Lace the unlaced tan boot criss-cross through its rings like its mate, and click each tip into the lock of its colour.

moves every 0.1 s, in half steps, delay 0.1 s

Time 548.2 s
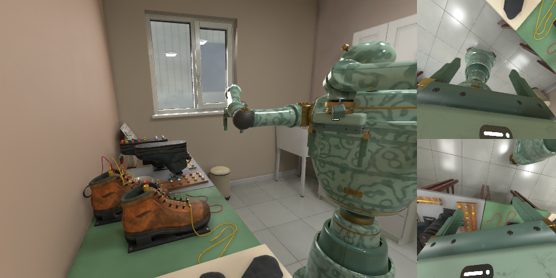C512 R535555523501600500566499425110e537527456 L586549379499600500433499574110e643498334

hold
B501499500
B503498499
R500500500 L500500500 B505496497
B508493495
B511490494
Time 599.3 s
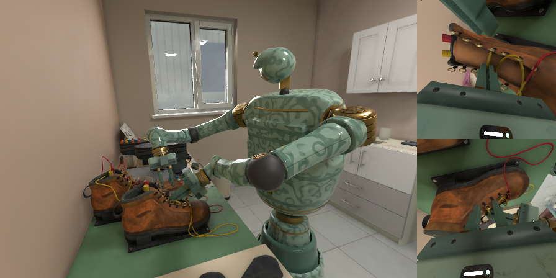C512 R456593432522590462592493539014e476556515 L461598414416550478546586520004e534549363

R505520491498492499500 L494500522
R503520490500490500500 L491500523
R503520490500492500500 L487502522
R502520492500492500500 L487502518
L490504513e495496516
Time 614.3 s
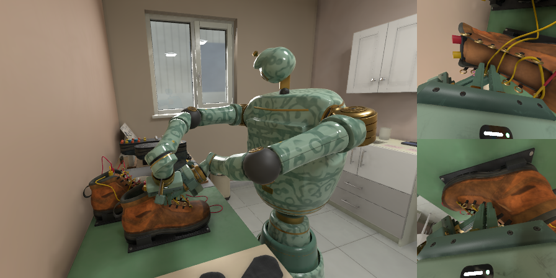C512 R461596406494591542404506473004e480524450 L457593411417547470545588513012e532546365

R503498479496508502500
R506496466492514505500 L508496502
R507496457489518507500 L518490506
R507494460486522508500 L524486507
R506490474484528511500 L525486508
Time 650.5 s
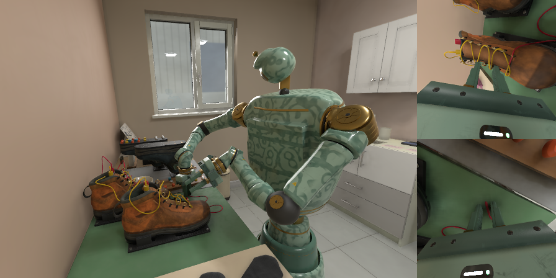C512 R468631483503600500556499583019e492552546 L477590422416546472546589507028e550581373

R503546499
R504548500500500496500
R504548500500500496479
R495504501500500500500
L493502500
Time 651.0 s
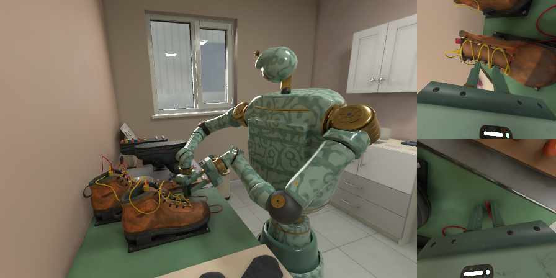C512 R468631483500600500556500583019e492552545 L478589422416546472546589508028e550581373

R494504499498500499517
hold
hold
R499502497500500500500
R501500498
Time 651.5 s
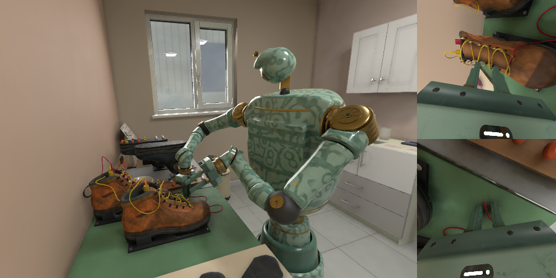C512 R467631483501600500556499583020e492552546 L477590422416546472546589507028e550581373

R500500500
R500498500500500500480
R496494502
R491492504
R490498506
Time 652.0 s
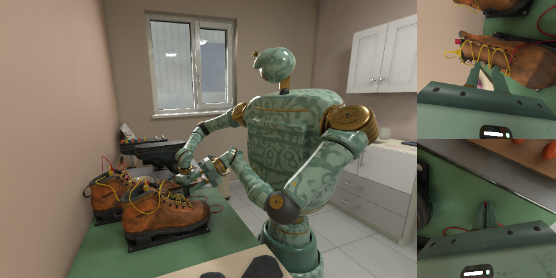C512 R467631483501600500556500583004e492551546 L477590422416546472546589508028e550581373

R492504505
R496504502
R499502502
R500500500
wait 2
R500498500
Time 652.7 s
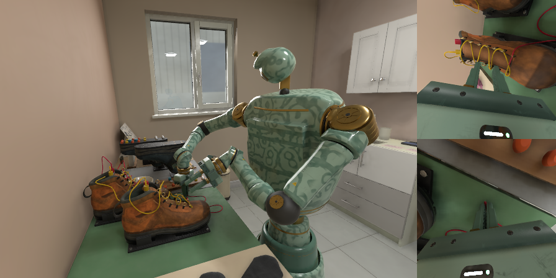C512 R465631484501600500557500582004e492551546 L477590422416546472546589507028e550581373

R500490500
R500478500
R500464500
R500458500
R502462501
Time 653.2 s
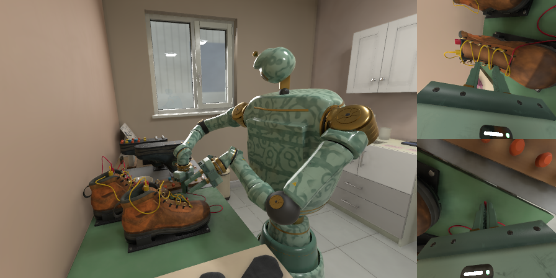C512 R465625484500600500556500583004e492548547 L477590422416546472546589507028e550581373

R500472500
R500486500
hold
hold
hold
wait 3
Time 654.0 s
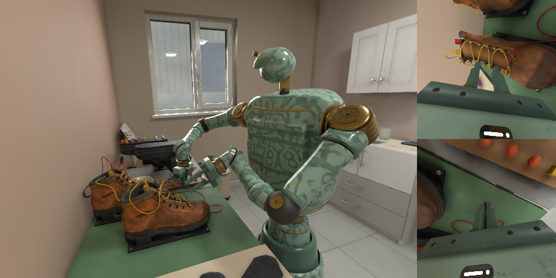C512 R465621484501600500556500583004e492547548 L477590422416546472546589507028e550581373

hold
R501494498499492497500 L502500501500500500497
R501484494499482495500
R501470487500468493500
R500460481499454490500
R499450474498444487500
